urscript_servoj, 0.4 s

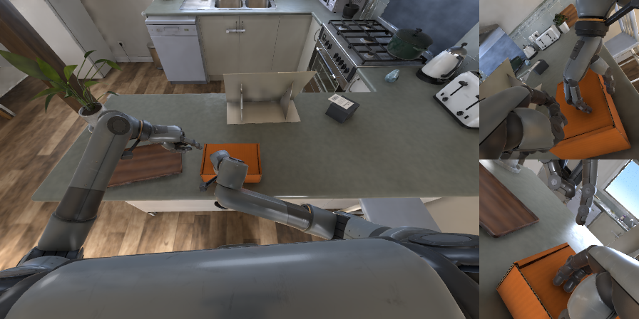R joints 16 21 -63 117 -10 -78 54, 433 56 90, 9 3 -100, 94 32 10, 51, tips 17 13 124, 27 80 125, 6 82 124, -16 81 121. L joints 7 40 -5 121 78 -81 -41, 482 183 165, 5 -17 -98, -28 95 -17, 0, tips 35 -77 94, 30 -110 121, 6 -40 65, -13 -38 60. Torso joints 810. Base. Head -4 57. Camera 118 -4 651, 54 -4 -84, -7 -100 0
servoj([0.2812, 0.3704, -1.1015, 2.0389, -0.1765, -1.3539, 0.9469]) # right
rq_move(119) # right
set_thumb([0.017, 0.013, 0.124]) # right
set_index([0.027, 0.080, 0.125]) # right
set_middle([0.006, 0.082, 0.124]) # right
set_ring([-0.016, 0.081, 0.121]) # right
servoj([0.1204, 0.6938, -0.0842, 2.1074, 1.3645, -1.4170, -0.7183]) # left
rq_move(255) # left
set_thumb([0.035, -0.077, 0.094]) # left
set_index([0.030, -0.110, 0.121]) # left
set_middle([0.006, -0.040, 0.065]) # left
set_ring([-0.013, -0.038, 0.060]) # left
set_torso([0.810])
set_base([0.000, 0.000, 0.0000])
set_head([-0.0655, 0.9996])

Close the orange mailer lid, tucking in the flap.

servoj([0.3072, 0.3853, -1.0762, 2.1251, -0.1419, -1.4377, 0.9320]) # right
rq_move(152) # right
set_thumb([0.017, 0.019, 0.124]) # right
set_index([0.027, 0.075, 0.125]) # right
set_middle([0.006, 0.073, 0.124]) # right
set_ring([-0.015, 0.074, 0.121]) # right
servoj([0.1183, 0.6945, -0.0817, 2.1125, 1.3651, -1.4168, -0.7168]) # left
set_index([0.029, -0.110, 0.121]) # left
set_ring([-0.013, -0.037, 0.060]) # left
set_base([0.000, 0.000, -0.0001])
